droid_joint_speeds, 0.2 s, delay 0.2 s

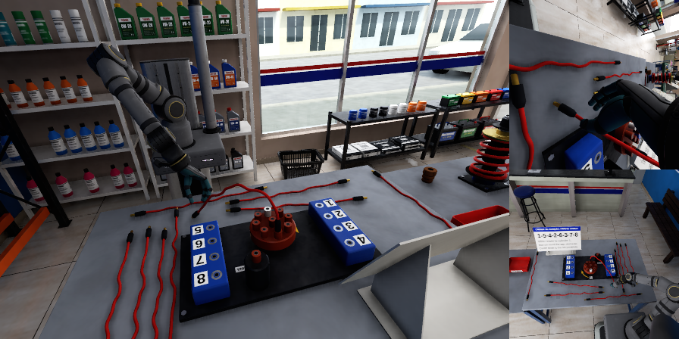R joints 60 41 63 127 -18 25 -116, 419 60 79, 49 -8 -87, -39 87 -30, 28, tips 12 19 104, 18 59 105, 3 60 106. Torso joints 573. Base. Camera 1090 103 531, -86 19 -48, 24 97 -5

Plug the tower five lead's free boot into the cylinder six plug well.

[-0.05, 0.13, -0.15, -0.02, -0.09, -0.02, -0.07, 0.66, 0.000, 0.000, 0.000, 0.000, 0.000, 0.000, 0.000, 0.000, 0.000, 0.000, 0.000, 0.000, 0.00]
